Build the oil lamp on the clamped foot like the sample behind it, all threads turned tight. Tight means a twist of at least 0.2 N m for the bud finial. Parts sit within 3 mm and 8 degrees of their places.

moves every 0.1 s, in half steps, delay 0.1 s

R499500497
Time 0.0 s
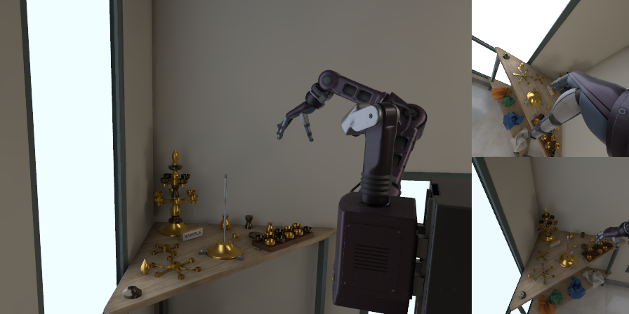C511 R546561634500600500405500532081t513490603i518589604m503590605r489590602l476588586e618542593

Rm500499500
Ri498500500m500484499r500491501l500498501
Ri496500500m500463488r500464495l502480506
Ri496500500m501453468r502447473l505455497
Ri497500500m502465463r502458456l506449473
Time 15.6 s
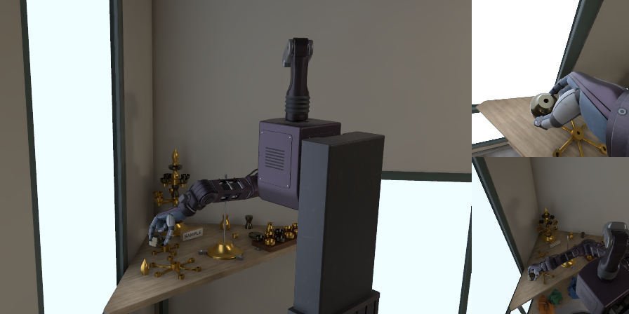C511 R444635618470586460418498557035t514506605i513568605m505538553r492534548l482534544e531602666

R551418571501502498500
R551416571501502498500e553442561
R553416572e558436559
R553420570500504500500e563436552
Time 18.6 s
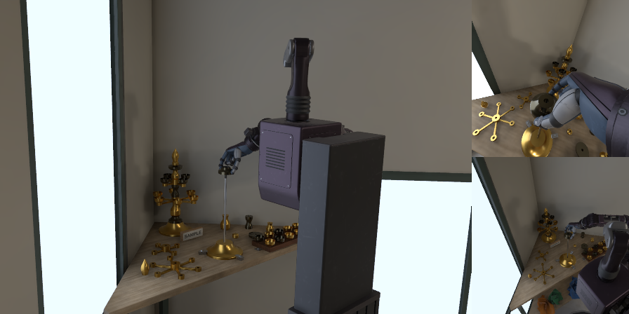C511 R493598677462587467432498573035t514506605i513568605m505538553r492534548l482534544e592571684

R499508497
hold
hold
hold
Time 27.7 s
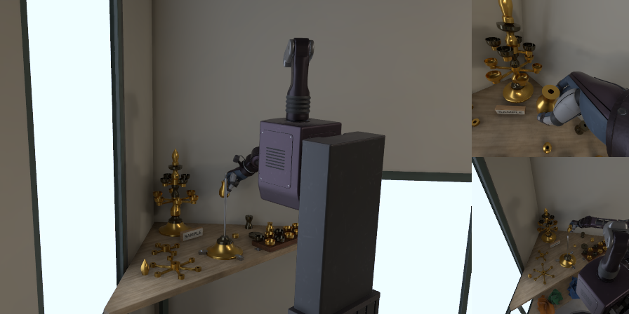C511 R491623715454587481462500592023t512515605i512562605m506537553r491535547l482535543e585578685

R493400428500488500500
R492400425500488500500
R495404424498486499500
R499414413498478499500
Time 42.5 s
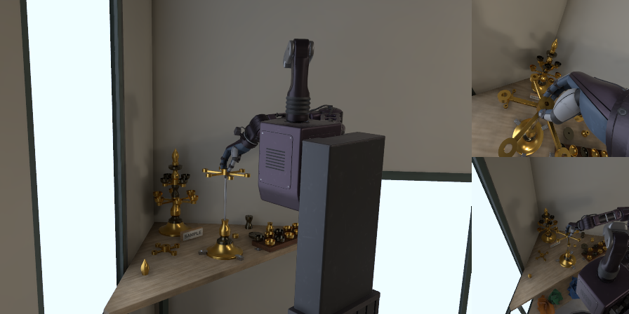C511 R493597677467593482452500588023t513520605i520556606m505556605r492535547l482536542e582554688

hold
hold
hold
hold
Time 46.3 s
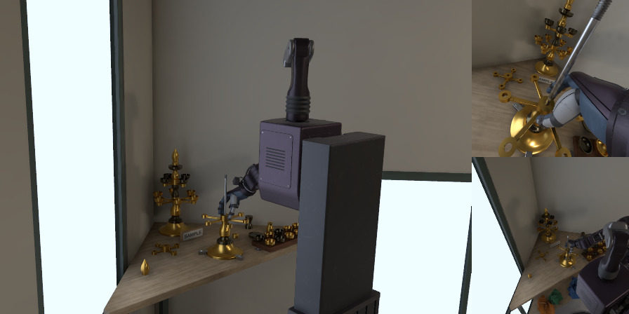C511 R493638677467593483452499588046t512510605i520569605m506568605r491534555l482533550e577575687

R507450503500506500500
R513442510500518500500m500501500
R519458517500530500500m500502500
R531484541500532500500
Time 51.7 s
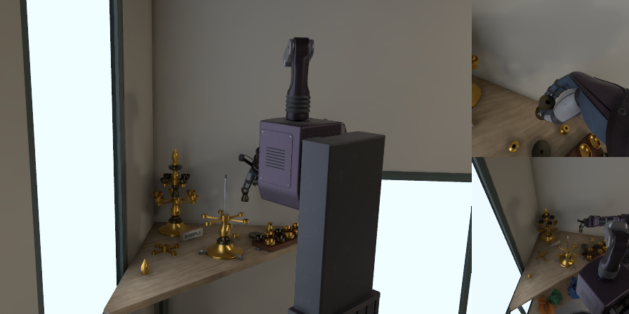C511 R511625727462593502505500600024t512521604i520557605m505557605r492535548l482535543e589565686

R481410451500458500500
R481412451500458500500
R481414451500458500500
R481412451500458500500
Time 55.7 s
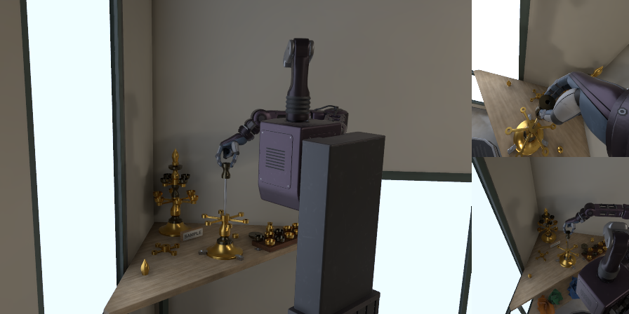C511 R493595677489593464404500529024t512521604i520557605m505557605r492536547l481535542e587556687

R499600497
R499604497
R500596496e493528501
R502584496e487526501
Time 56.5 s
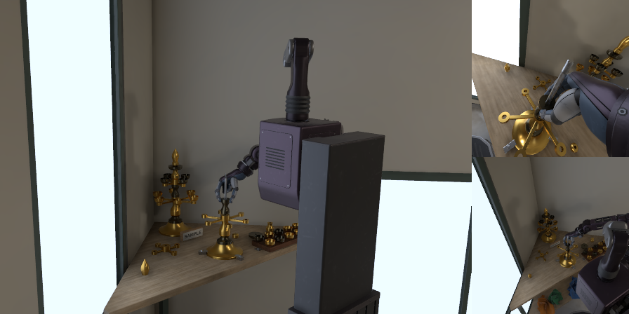C511 R492627677489593464404500529024t512521604i520558605m505557605r492536547l481535542e583567687

Rt500497500i500503500m500503500
Rt500495500i500505500m500505500
Rt501489500i500511500m500512500r500500501l500499503
Rt501492500i500508500m500509500r500498505l500499502
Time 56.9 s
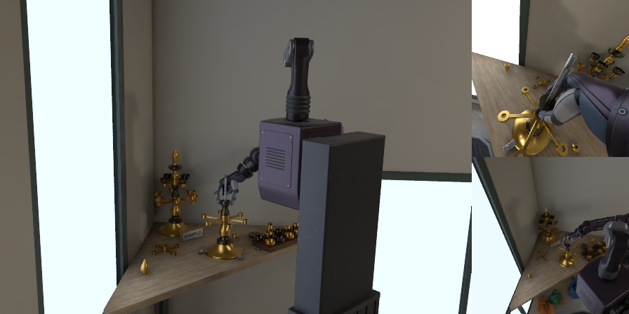C511 R492627677489593464404500529037t512515604i520564605m505564605r492536548l481535543e583567687

Rr500500504l501498505
Rt500499500r500499503l500499502
R500484500500498500500r500500502l501498503
R502458505503496499500l501499502
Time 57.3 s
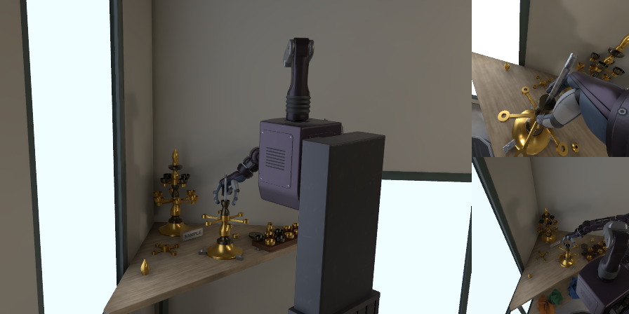C511 R492627677489593464404500529046t513510604i520569605m505569605r492534552l482533547e584567687

R502438510504488500500t500499500i500502500m500501500r500500502
R505430513505476498500l500500501
R516446524508466497500i500501500r500500502l500500501
R533476542510462498500
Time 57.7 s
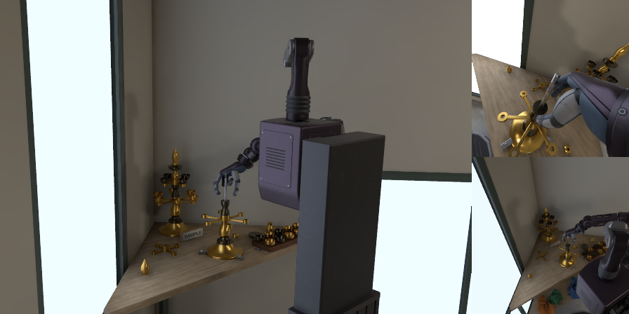C511 R494615680494594466402500518048t513509604i520570605m505570605r492534554l482532549e585562687

R547506558509460499500
R556524569508460501500l500501501
R561532568510460502500
R560536559510460502500
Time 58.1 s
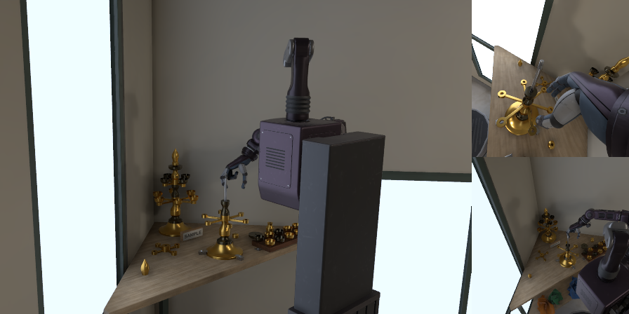C511 R503617692502596471400500492048t513509604i520570605m505570605r492534555l482533550e587565686

R558538543510460502500e503512497
R553540528510460502500e501510498
R551542512512460503500
R548544500512462503500
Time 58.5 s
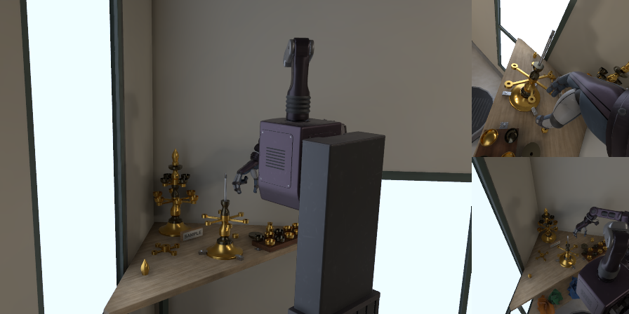C511 R516626700508598479407499463048t513509604i520570605m505570605r492534555l482533550e587568686

R547546487510462502500
R545546475509462504500
R542548466508460506500
R541548463508460506500
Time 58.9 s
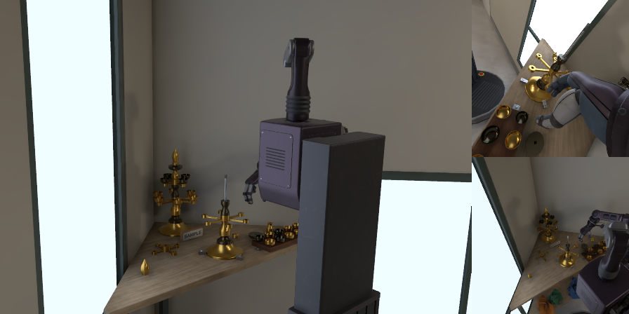C511 R525635697509599488420500440048t513509604i520570605m505570605r492534555l482533550e590571685

R542548461507460505500
R539548462507462505500
R533546466506462507500
R529546473506462507500
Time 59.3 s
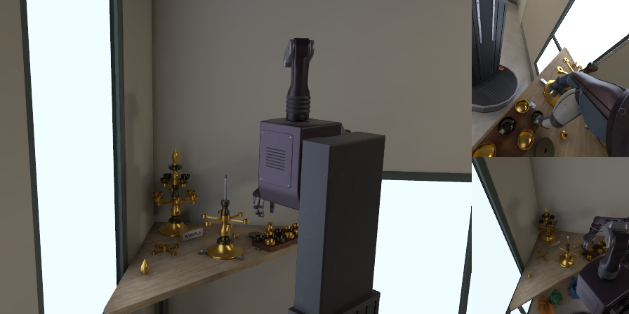C511 R533645691507600495438500421048t513509604i520570605m505570605r492534555l482533550e593574683

R522544479505462509500e496510498
R516544483505462509500
R509540489505464509500
R506536492504466506500
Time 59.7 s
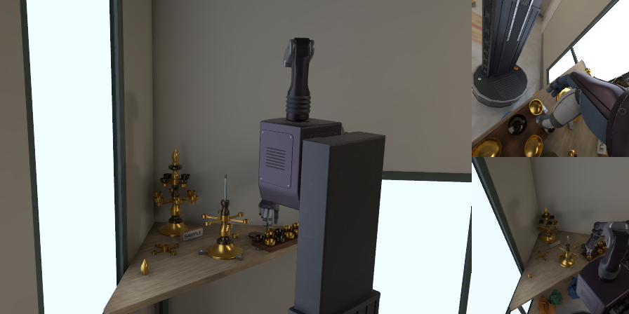C511 R536652688503600499458500409048t513509604i520570605m505570605r492534555l482533550e591577683

R503526497502474505500
hold
hold
hold
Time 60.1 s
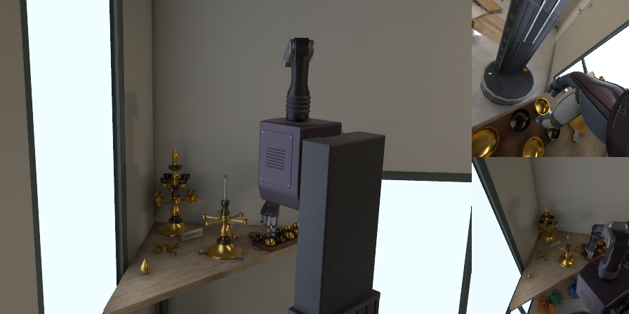C511 R537657688500600500471500404048t513509604i520570605m505570605r492534555l482533550e589579683

R500500496
hold
R496512494
R487532490501500498500
R484544487
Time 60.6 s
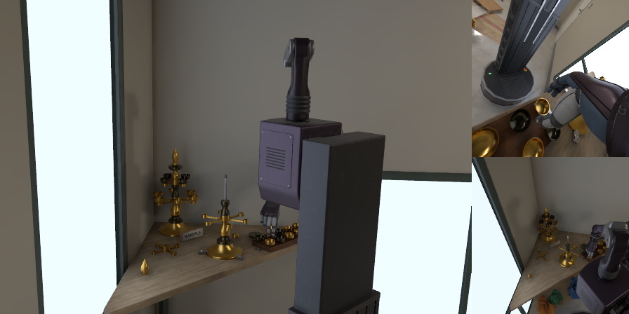C511 R536658687500600500471500404048t513509604i520570605m505570605r492534555l482533550e588580683

R487542490
R493530495t500512500i500488500m500488500
R497514497
R501504498t500512500i500488500m500488500
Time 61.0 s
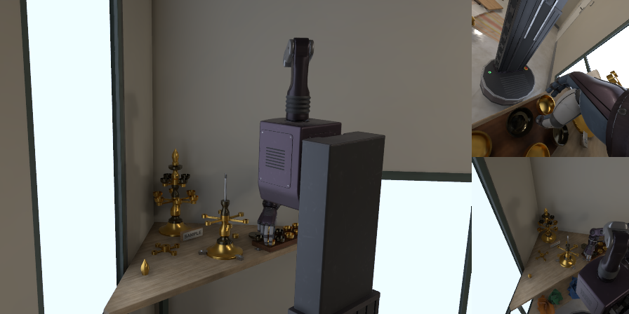C511 R534666686500600500471501404037t513514604i520564606m505564605r492534555l482533550e585584683

R501500498t500503499i499499499m500499499
Rt501511498i499497499m500497498r500500498l500500498
Rt502518495i499494498m500494497
Rr500500498l501500498
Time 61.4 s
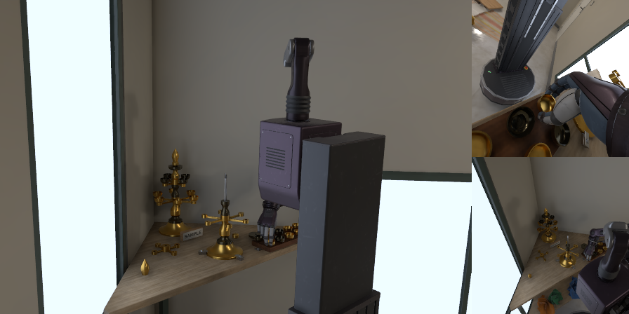C511 R534666686500600501471501404031t513518604i520561605m505562605r492534554l482533549e585584683

Rt501518496i499491498m500490497r500500498l501501498
Rt501517496i499490498r500500498
R499494497t500511498i499493499m500492498r500500498l500500498
R499470497r500500498l500500498
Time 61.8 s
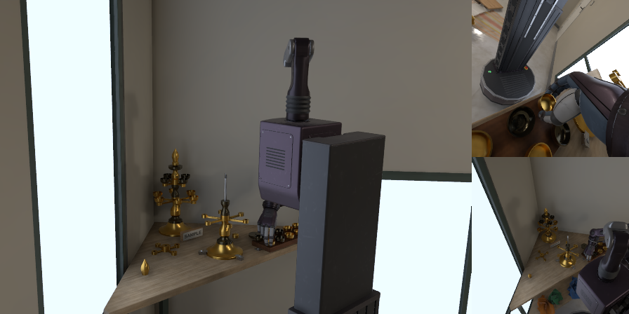C511 R534666686500600501471501404031t513518604i520561605m506561605r492534552l482534547e585584683

R498442499500502500500t501512498i499494499r500500498
R491414501500504500500m499494499r500500498l500500498e526454506
R479396504500506500500e518450508
R452402511500510500500t501514497m500493498r500501498l500500498e495460511
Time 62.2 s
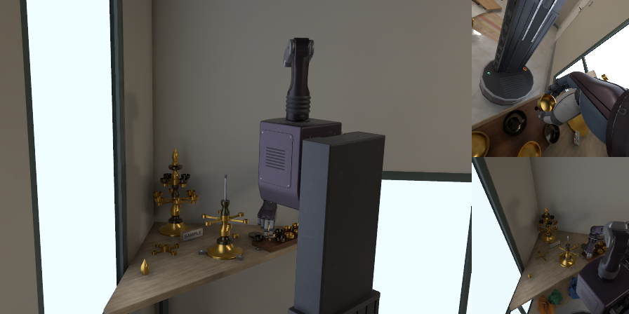C511 R533654686500600501470501405031t512517604i520560605m505561605r492534549l482534545e589577684

R427414520500516500500t502516497i499493499m500492498l500501499
R412424524500520500500t502518496i499492498m500491497l500501499
R407426526500522500500r499501499
R407430526500522500500t501515496i499493498m500492497
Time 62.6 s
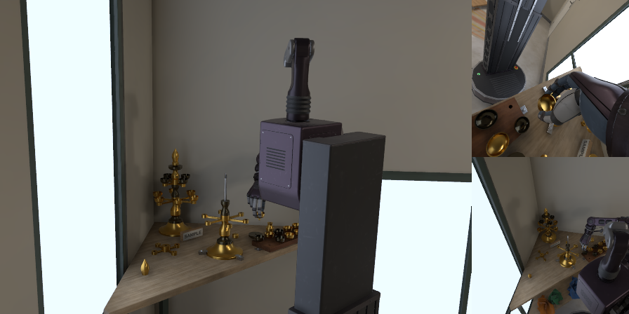C511 R519637690500600501459501409030t513518604i520560605m505561605r492535548l482535543e581572687

R405432521500522500500t501512497i499494499m500493498e434474514
R399444508500524500500e428470511
R393462493502526501500m500494498e425476508
R390486472502528501500
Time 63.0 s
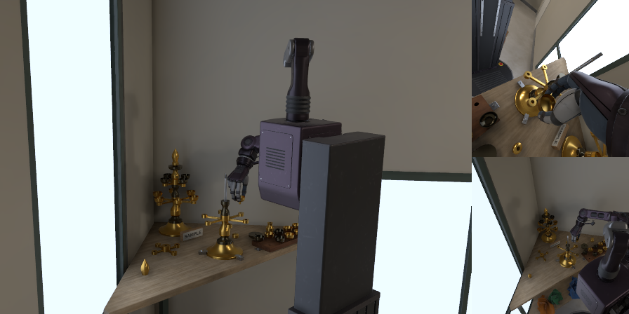C511 R498625693501600500444501417031t513517604i520560605m505561605r491536547l482535543e567568689

R395506456502528501500t501515497m500493498
R404520450501526503500t501517496i499493498m500492497
R417528449499524502500t501518495i499492498m500491497
R442536461500518500500
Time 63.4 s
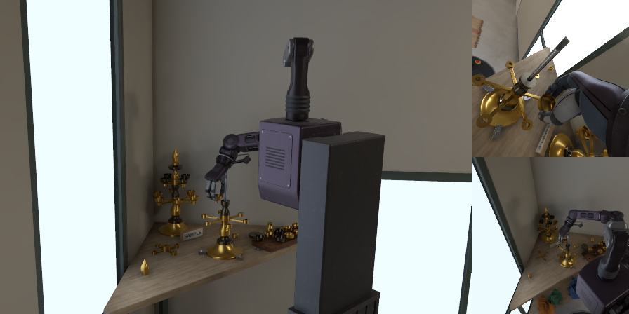C511 R478627685501600501430501429031t513518604i520560605m506561605r491536547l482535543e555570688

R467540475502510501500t501518496
R486528488
Rt501512497i499495499m499494498
hold
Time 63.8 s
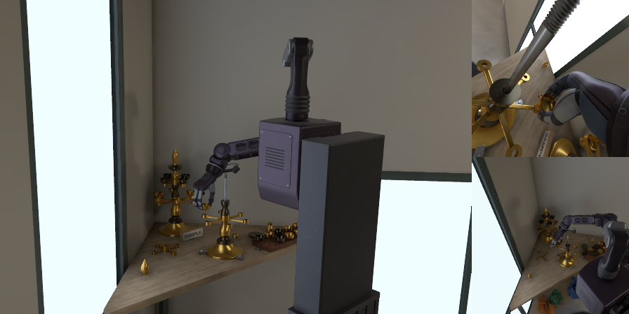C511 R474633682501600501427501432031t513518604i520560605m506561605r491536547l482535543e552573687

hold
Rt501513498
R499502497
R499508497
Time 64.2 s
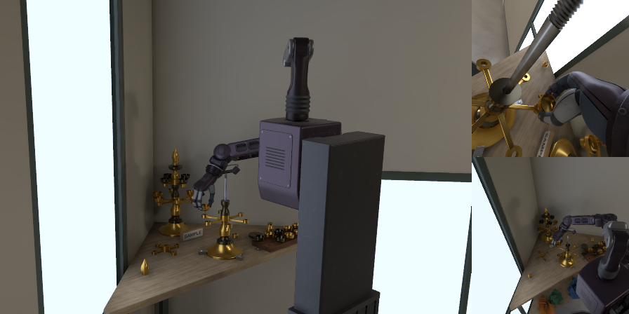C511 R474633682500600501427501432031t513517604i520561605m505561605r491536547l482535543e552573687

R499512497
R501512498
R501510498
hold
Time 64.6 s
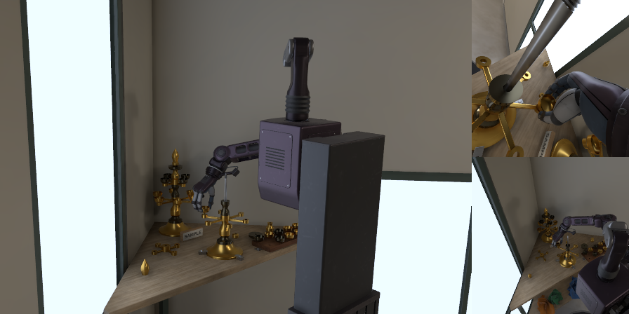C511 R474635682500600501427501432031t513517604i520561605m505561605r491536547l482535543e551574687

R499500497
hold
hold
hold
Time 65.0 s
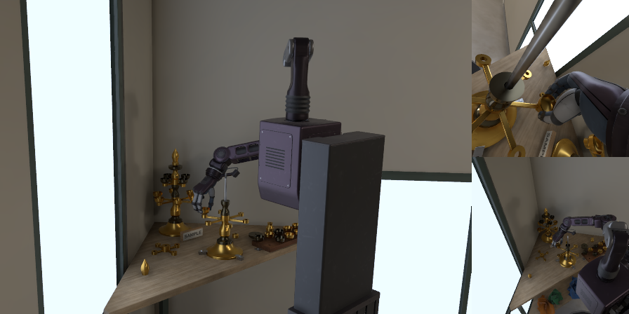C511 R474636682500600501427501432031t513517604i520561605m505561605r491536547l482535543e551574687

R501502498
R501506498t500510498i500496499m500495499
R499506497t500503500i500499500m500498500
R499504497t500499500i500501500m500501500
Rt500497500i500503500m500503500
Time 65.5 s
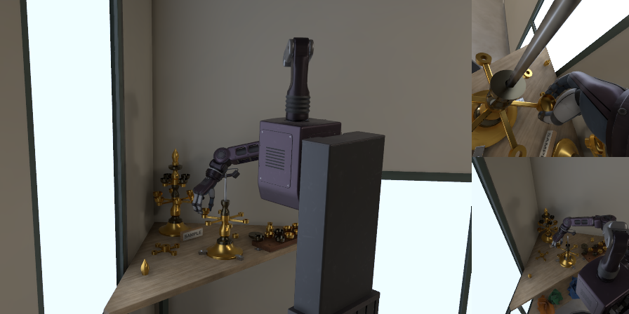C511 R474637682500600501427501432033t512516605i520561605m505562605r491536547l482535543e551575686

Rt500495500i500505500m500505500
Rt500491500i500508500m500508500r500500501l500500501
Rt500494500i500506500m500506500r500498505l500498505
Rr500499504l500499503
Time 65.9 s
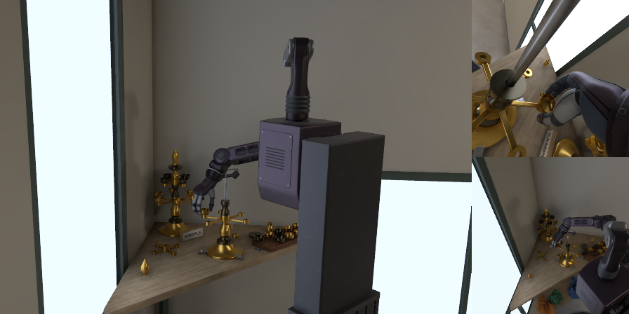C511 R474637683500600501427501432048t512509605i520569605m505569605r491535549l482534545e551575686

Rl501498503
R500484496m501500500r500500502l501499502
R500454496500502500500l501499502
R515442506500506500500r500500502
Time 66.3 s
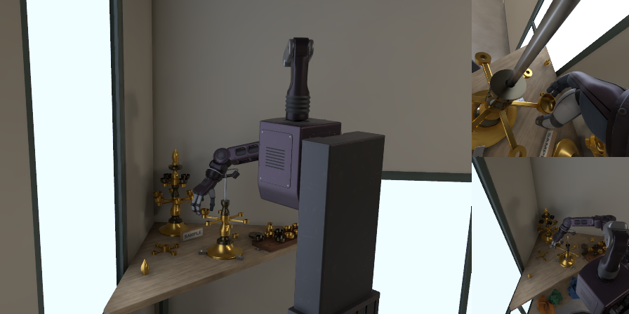C511 R474634682500600501427501432049t512508605i520570605m505570605r491534553l482532548e551573687

R541456521500512500500r500500502l500500501e551472512
R567478536500516500500l500500501e573478511
R589494547498520499500e586486507
R599502554498522499500r500500501l500501501e600492500
